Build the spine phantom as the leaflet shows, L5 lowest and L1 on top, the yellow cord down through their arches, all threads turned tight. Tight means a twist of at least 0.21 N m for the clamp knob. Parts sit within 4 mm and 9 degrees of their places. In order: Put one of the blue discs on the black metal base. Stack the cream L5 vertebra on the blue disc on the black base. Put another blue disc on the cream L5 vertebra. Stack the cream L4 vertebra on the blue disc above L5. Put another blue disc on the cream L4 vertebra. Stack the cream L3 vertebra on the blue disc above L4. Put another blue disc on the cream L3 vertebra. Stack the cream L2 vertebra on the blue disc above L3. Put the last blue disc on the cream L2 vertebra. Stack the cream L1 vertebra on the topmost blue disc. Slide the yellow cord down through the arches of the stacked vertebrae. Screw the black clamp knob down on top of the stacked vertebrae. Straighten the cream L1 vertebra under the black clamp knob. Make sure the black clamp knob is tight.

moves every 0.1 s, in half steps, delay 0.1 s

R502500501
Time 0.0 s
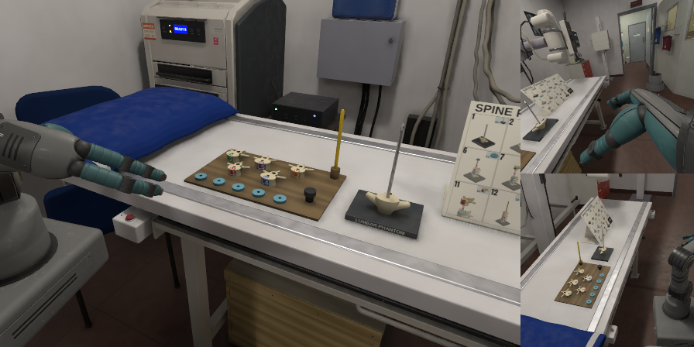C528 R468544337551557564579497439081t513490603i518589604m503590605e382503386

B502496497
B507486489
R505500503 B514472478
B519460469
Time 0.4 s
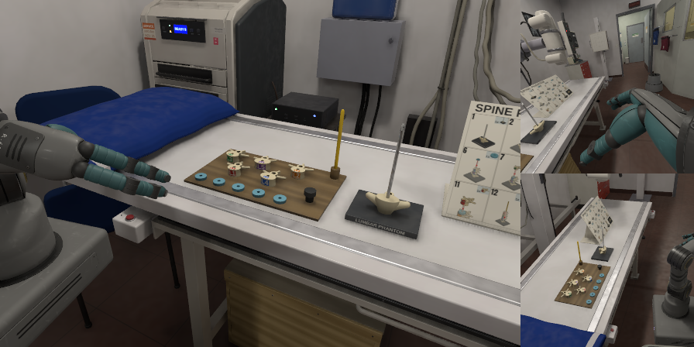C528 R471544336553556563578497437081t513490603i518589604m503590605e385503387

B523452463
B524449460
B524450460
B521455465
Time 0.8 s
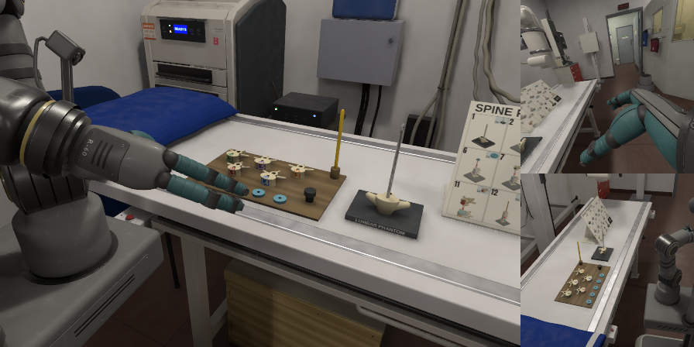C528 R492544331559557557570497429081t513490603i518589604m503590605e409503390

B517465472
B510478482
hold
hold
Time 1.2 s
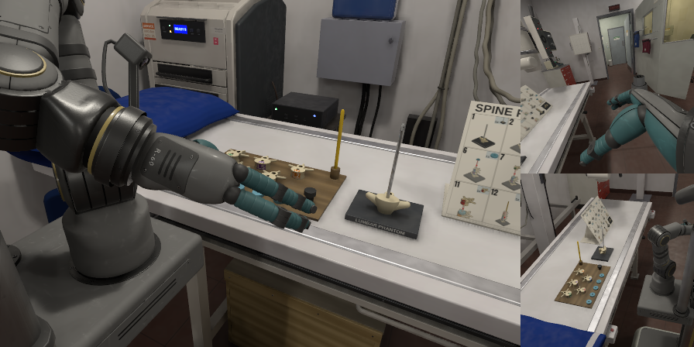C528 R505545326563557553565498424081t513490603i518589604m503590605e429503391

hold
hold
hold
hold
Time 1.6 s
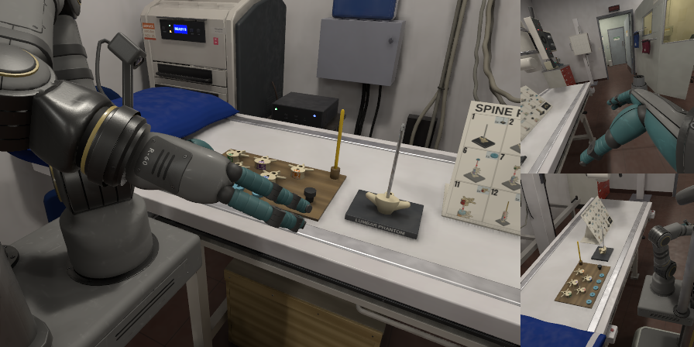C528 R504544326563557553565497424081t513490603i518589604m503590605e429503391

hold
Rm500499500
Ri498500500m500484499
Ri496500500m500463488
Ri496500500m501453468
Ri497500500m502464463
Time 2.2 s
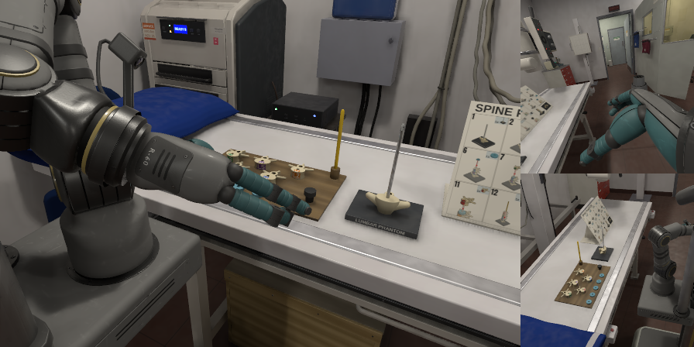C528 R504544326563557553565497424073t513490603i515589604m503562599e429503391

Rm501484473
Rm501496488
Rm500499494
Rm500500496
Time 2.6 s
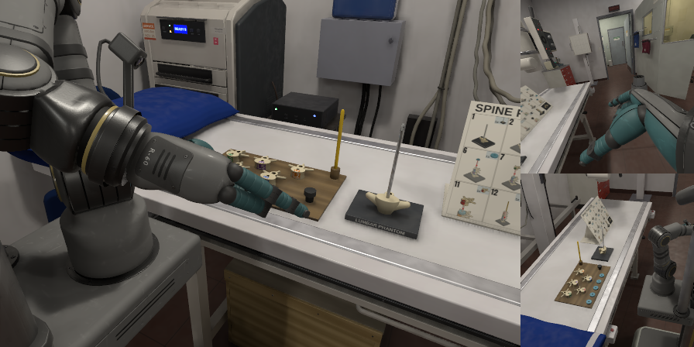C528 R504544326563557553565497424061t513490603i513589604m505537566e429503391

Rm500500497
R503502502
R508504503503498499500
R512508503507496500500
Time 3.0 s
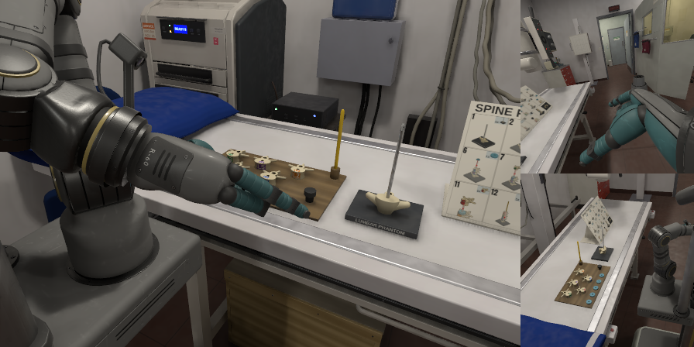C528 R504545326563557553565498424061t513489603i513589604m505537563e429503391

R516512505509494501500e498494473
R518518505512492500500e495492466
R522524507513492501500e499492461
R528530508517492504500e506490457
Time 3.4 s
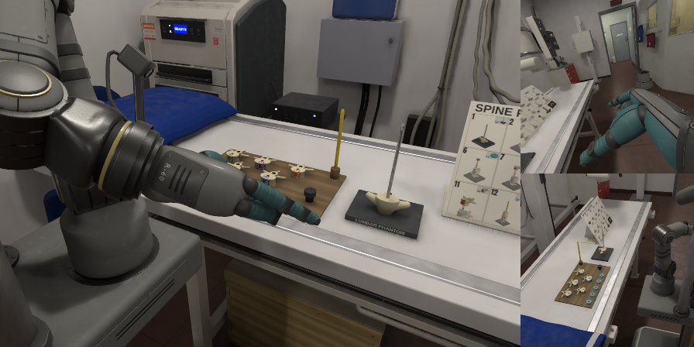C528 R507547327561553559568503427061t513489603i513589604m505537563e429502387

R532534513517490506500e513490454
R535542515519488507500e521490449
R538550519520488510500e527492446
R540558523520486513500e536494447
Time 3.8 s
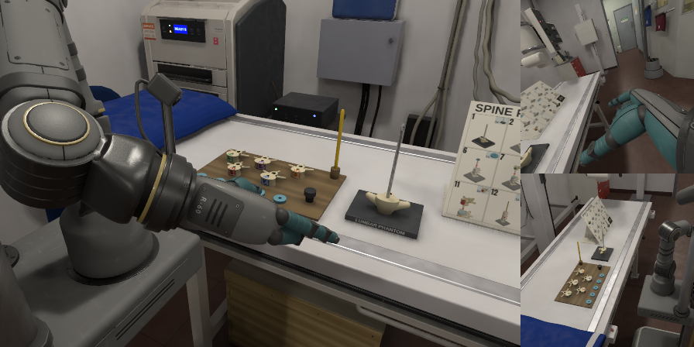C528 R512554329554547569573514433061t513489603i513589604m505537563e432500378

R541566529518486516500e547496449
R541572533515486521500e557498456
R540578537513484525500e568502465
R537584543509484527500e575506475
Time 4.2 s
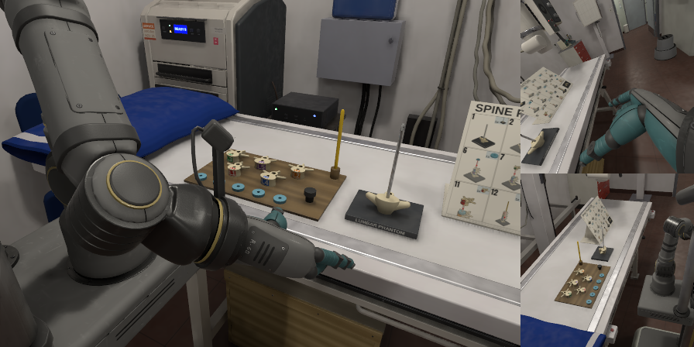C528 R519567335542544579576530443061t513489603i513589604m505537563e440499368

R535588546505484529500e583510489
R530588550498482532500e587514505
R525584549490482534500e589518524
R521580549484480533500e585522542
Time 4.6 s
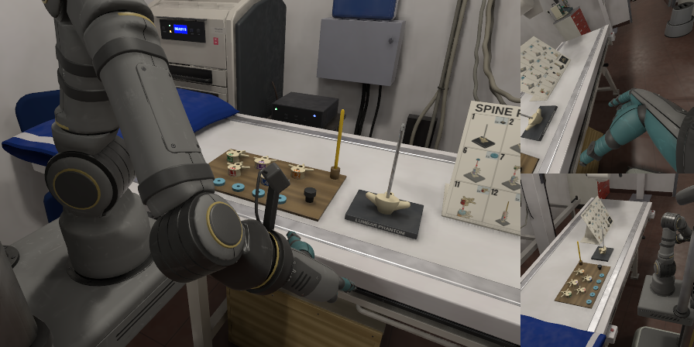C528 R525584343523549584575547453061t513489603i513589604m505537563e456501365

R518572550478478531500e580528561
R518564547472476529500e571534578
R516552546465474525500e559538594
R516538546460474522500e541540607
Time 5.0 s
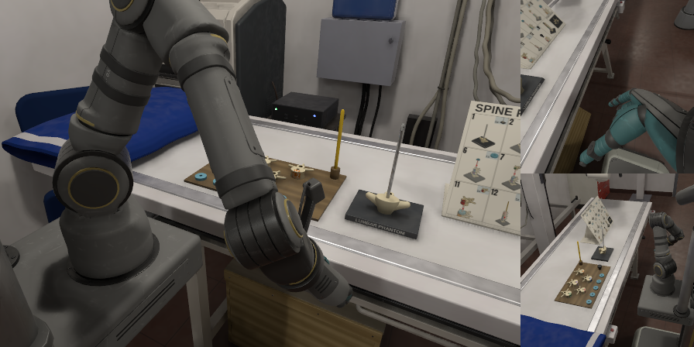C528 R527598352500564577571555455061t513489603i513589604m505537563e472506376

R515526550456472517500e520544617
R515516555454472513500e498548622
R513506561455474507500e478550621
R514498571458478502500e456552617
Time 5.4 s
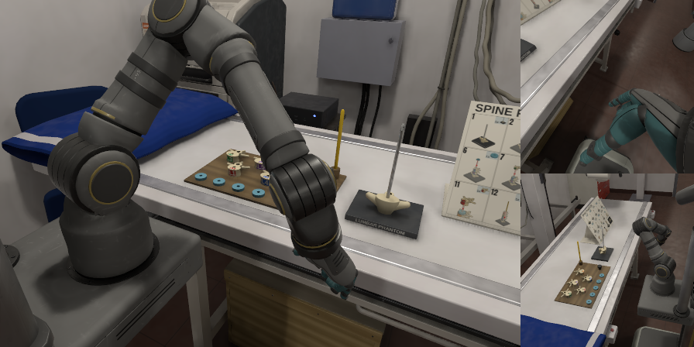C528 R529603360480582554574549453061t513489603i513589604m505537563e477514397

R518494587464482496500e438554612
R522492607470486491500e423556603
R523492624477492483500e410558592
R517494637488496478500e399560580
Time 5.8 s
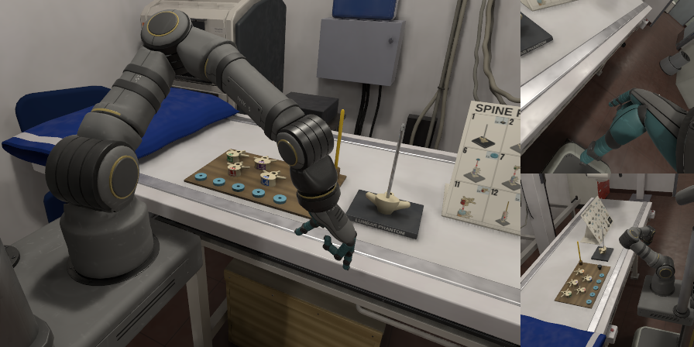C528 R533602377478592531580535452061t513489603i513589604m505537563e466524419

R508494643496498473500e391560563
R497492645501496472500e387560547
R490488643507496471500e385558531
R481486637510494473500e389556517
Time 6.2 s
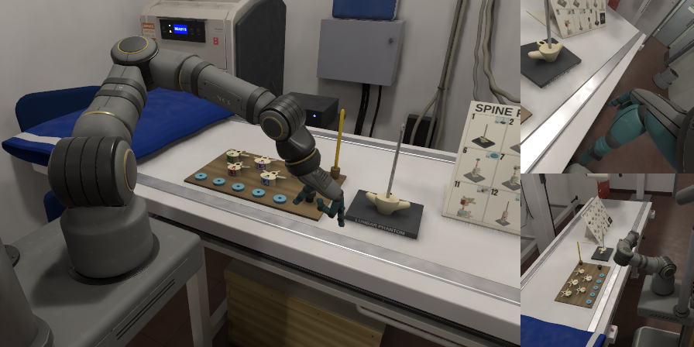C528 R535601404494596527586519452061t513489603i513589604m505537563e446536432

R472484629514494474500e395554504
R467480619515492476500e401550496
R462478608517492477500e410548488
R460480600517492480500e419542482
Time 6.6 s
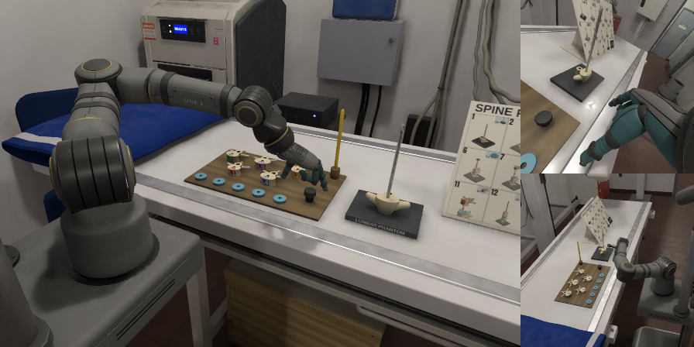C528 R529598428509593536590508457061t513489603i513589604m505537563e425547433

R459480587518492483500e429538478
R459482576516492486500e441534477
R463484562515492488500e450530478
R468486551513492491500e462526481
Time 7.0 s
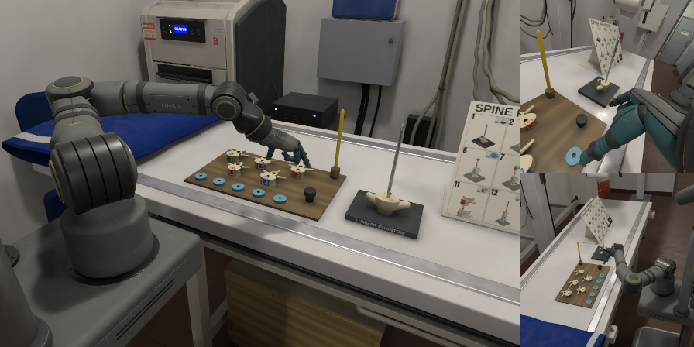C528 R521594445517587546593502462061t513489603i513589604m505537563e411555430

R474488540512494493500
R482492529508496495500
R489494517
hold
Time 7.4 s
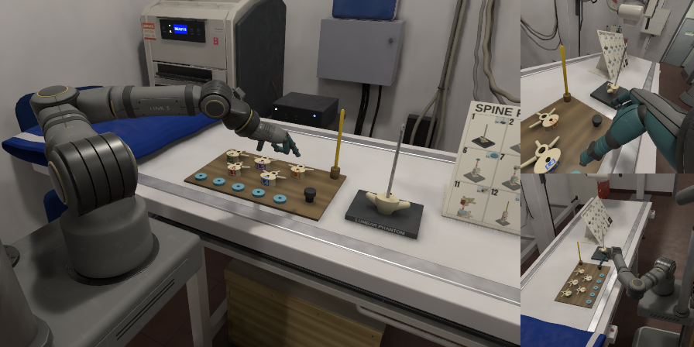C528 R517592452519583552594500465061t513489603i513589604m505537563e405558426

R501500503500498500500
hold
hold
hold
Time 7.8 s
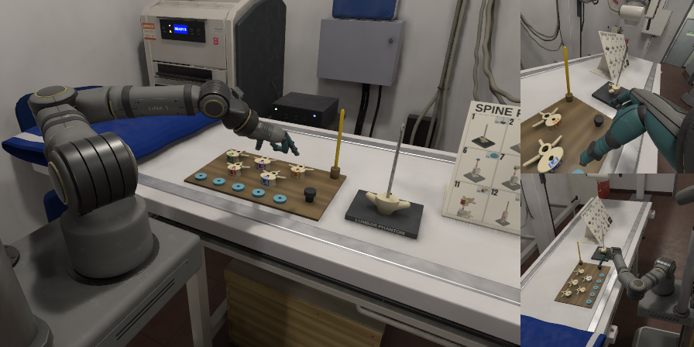C528 R516592453519583552594500466061t513489603i513589604m505537563e404558426

hold
R501500498
R501508498e500512500
R503520499e502524501
R503538499e500542500
R502550501e500550500
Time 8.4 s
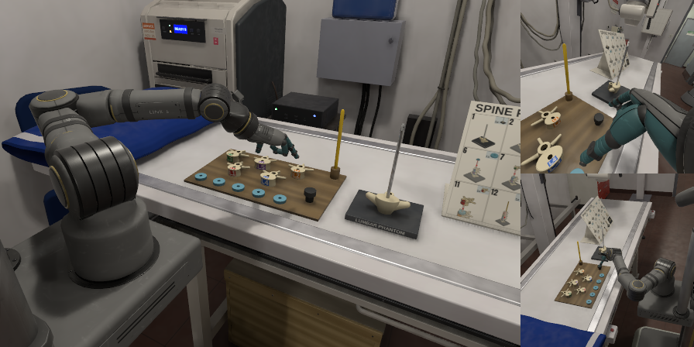C528 R516594453519583552594500466061t513489603i513589604m505537563e404560426

R500562500e498556499
R502564501e500556500
R503558499e500554500
R503552499e500552500
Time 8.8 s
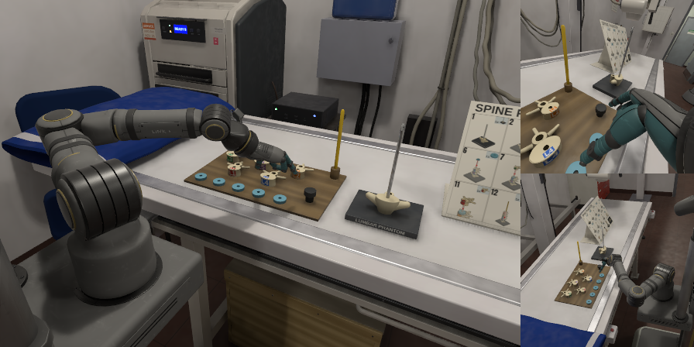C528 R516606453519583552594500466061t513489603i513589604m505537563e404570426

R501550498e500552500
R501546498e500548500
R502542501e500544500
R502538501e500544500
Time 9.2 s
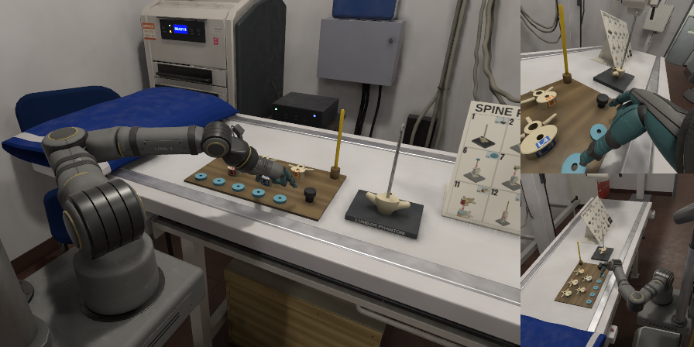C528 R516615452519583552594500466061t513489603i513589604m505537563e404580426

R502528501e500536500
hold
hold
R501500498
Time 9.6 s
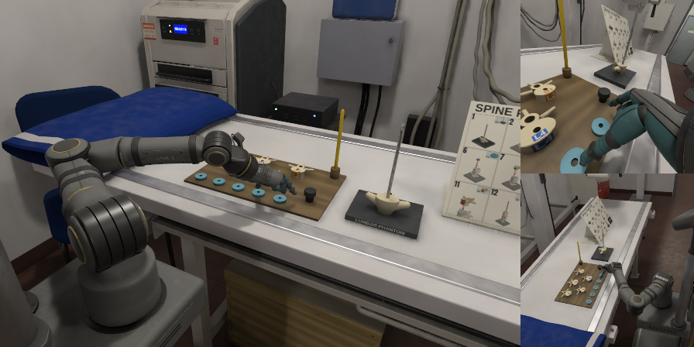C528 R516620453519583552594500466061t513489603i513589604m505537563e404587426

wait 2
Rt500501500i500499500
R504502498t500506501i500494501
R507506497500502500500t500512501i500489501
R509510496t500515501i500485501
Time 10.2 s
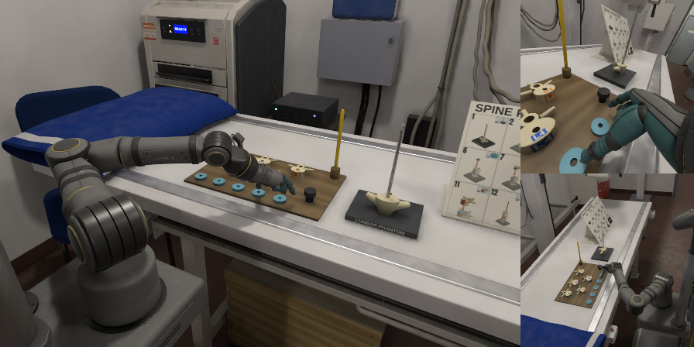C528 R516620452519583552594500466055t513493604i513585605m505537563e404587426

R509510496500502500500t500505501i500494501
R510508495500502500500t500517500i500482500m500500498
R509508496t500504500i500497500m501500500
R509510496500502500500t500501499m500500501
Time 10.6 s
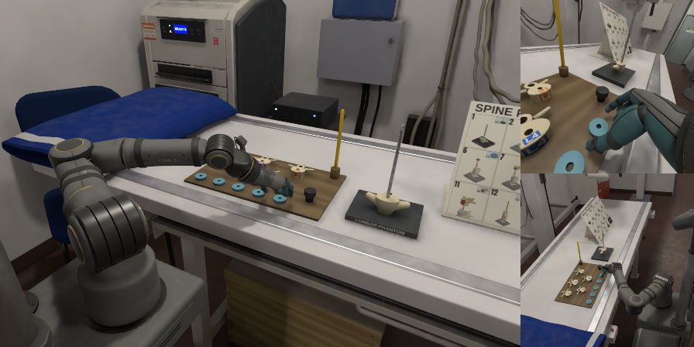C528 R518622452520583552594500465031t513508605i513568606m505537562e405587427

R507512497t500497499m500500501
R504514498
R501514498
R501512498
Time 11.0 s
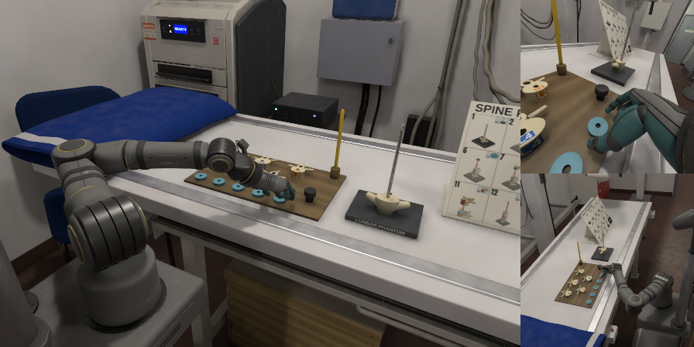C528 R519624451520583552593500464034t513507604i513571606m505537563e406588427

R501512498
R502510501
R502506501
R502504501
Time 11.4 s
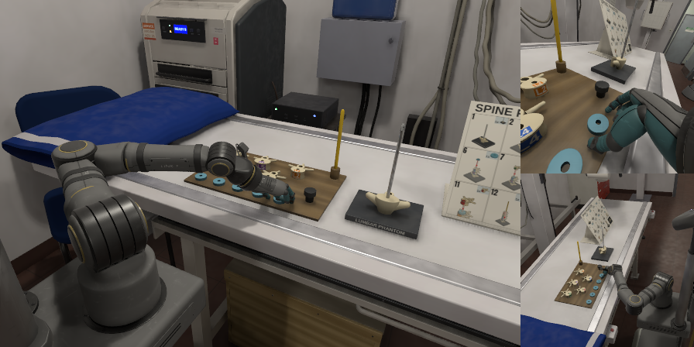C528 R519626451520583552593500464034t513507604i513571606m505537563e406588427

R503506499
R502500501
hold
R502500501t499500501i499500500
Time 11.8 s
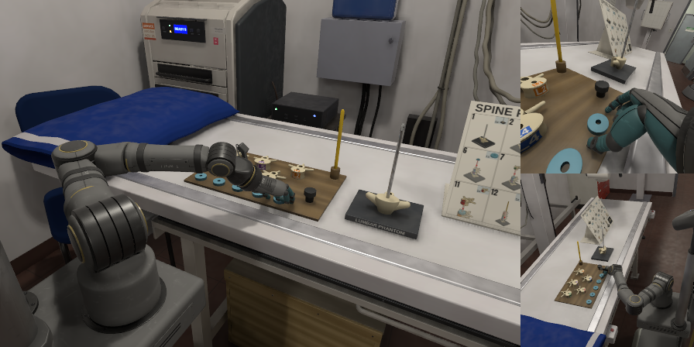C528 R519626451520583552593500464034t513507604i513571606m505537563e406588427

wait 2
Rt499500500
Rt498498500
Rt499504500i500495500
Rt499509500i500489500
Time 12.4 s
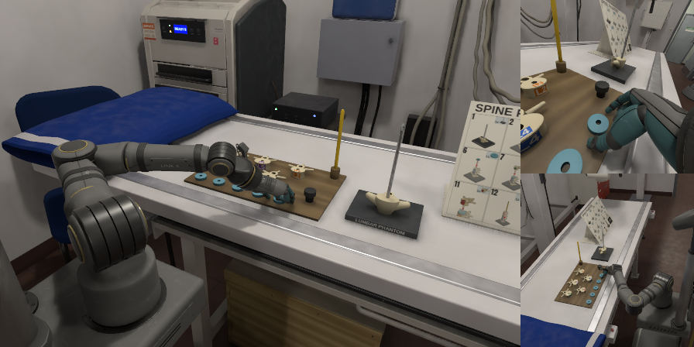C528 R519626451520583552593500464034t513507605i512571606m505537563e406588427

R502500501i500489500
Rt499509500i500488500
Rt499510499i500493499
Rt499502499i500497499
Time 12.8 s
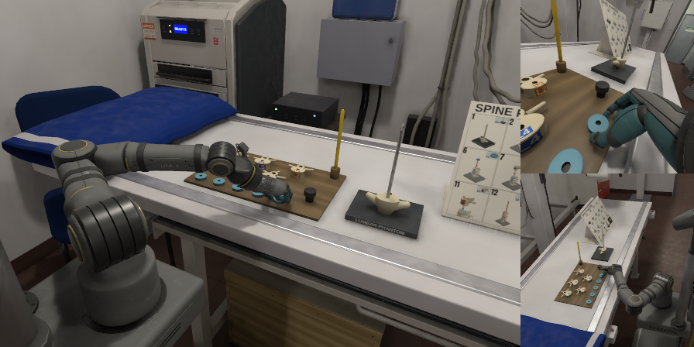C528 R519626451520583552593500464021t513515605i512559606m505537563e406588427

Rt500505498i501493498m500500499
Rt500508498i502489497m500500497
Rt500505499i501493499
Rm500500497
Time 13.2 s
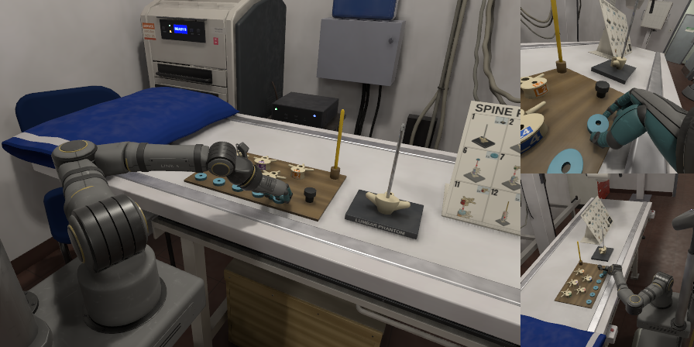C528 R519626451520583552593500464019t513515604i513557605m505537561e406588427

Rm500500497
hold
hold
R501488498m500500497
R505472496
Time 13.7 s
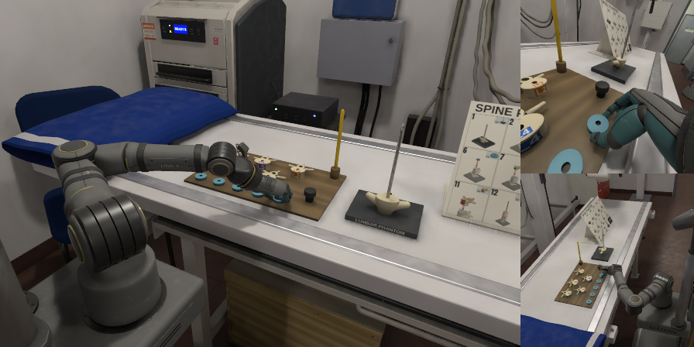C528 R519626451520583552593500464020t513515604i513558605m505537557e406588427

R515448491502502501500
R529430485
R547416475500504500500e546464520
R558408468500504500500e559462523
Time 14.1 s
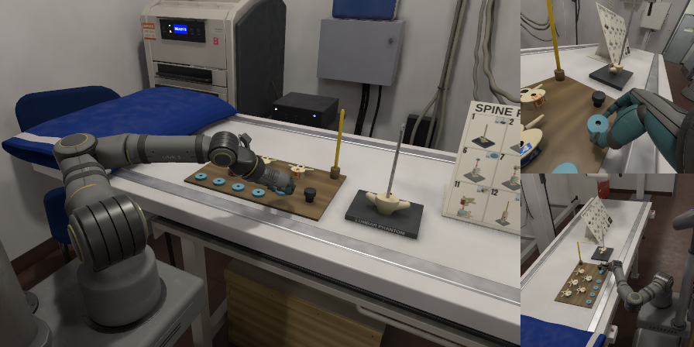C528 R521617450520583552593500463020t513515604i513557605m505537555e408584428

R566406464500506500500
R568406465
R571408467500506500500
R574410469t501507499i501493498
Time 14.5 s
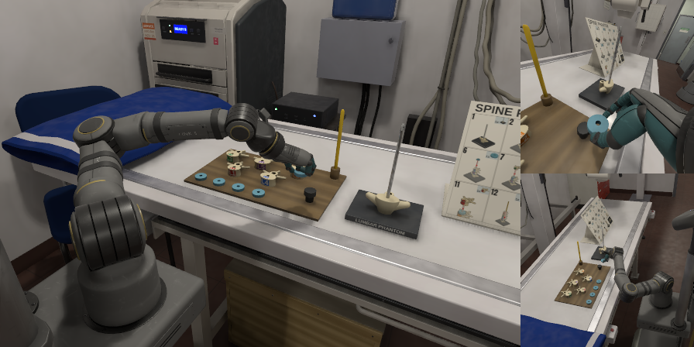C528 R533600444521583551592501461020t513515604i513557605m505537555e421575432

R579414472500506500500t501506500i501495499m500501499e586460503
R583416477501506498500t501507499i501494498e591464499
R589420483t501509499i501492498e595468492
R593424488501504498500t501510498i501491498m500500499
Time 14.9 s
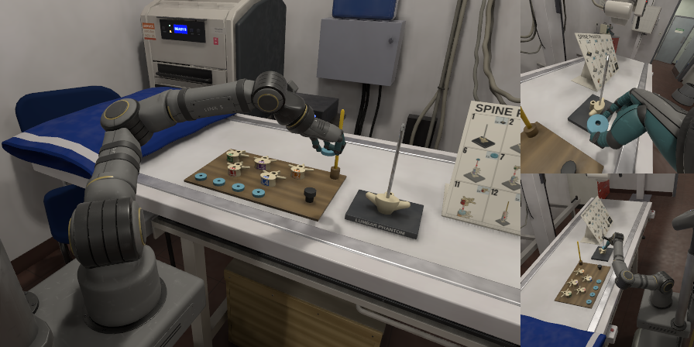C528 R548583438523583550590501457020t513515604i513557605m505538554e437567433

R595430492500504500500t501511498i501489498
R598434496501506498500t501512498i502488497
R600442495501506498500t501512498i502487497
R597452493e607494452
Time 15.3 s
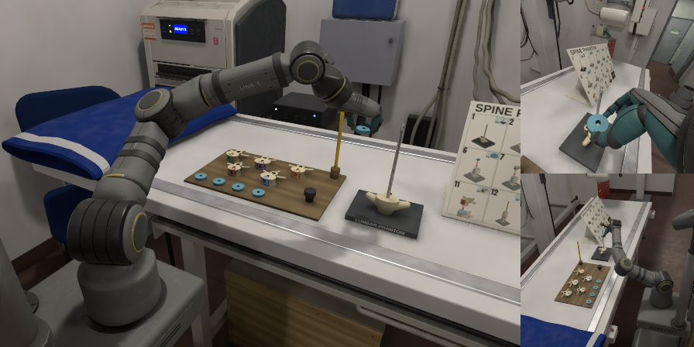C528 R566569437524583549589501455019t514516604i513557605m505538553e457561428

R581470492501502498500
R562490492501502498500t501513498
R540500497
R523502498
